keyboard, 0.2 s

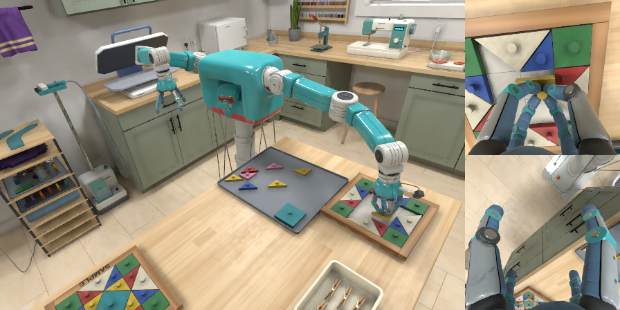R -323 469 1135, 0 100 0, 72 0 -69, 126, tips 0 -73 123, 72 0 123, 0 72 123, -72 0 123. L 446 704 642, 9 99 -12, -15 -11 -98, 11, tips 0 11 123, 12 0 123, 0 -13 123, -12 0 123. Base. Camera 766, -5 56 83, 100 10 0

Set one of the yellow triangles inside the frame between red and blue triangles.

L> a1 f4 s1 x11 thumb 0 1 1 index 1 0 1 middle 0 -1 1 ring -1 0 0
